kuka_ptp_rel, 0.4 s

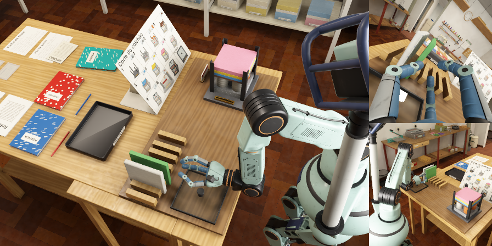R joints -50 44 136 29 -96 78, 402 341 126, 93 36 -2, 36 -92 15, 34, tips 0 -25 147, 22 13 146, -22 13 147. Torso joints 276. Base. Camera -40 807 1257, 40 -44 -80, -79 -61 -6

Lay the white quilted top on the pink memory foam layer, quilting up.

PTP_REL {A1 -7.67, A2 0.35, A3 -8.51, A4 11.26, A5 9.93, A6 2.57}
GRIP(34.2)
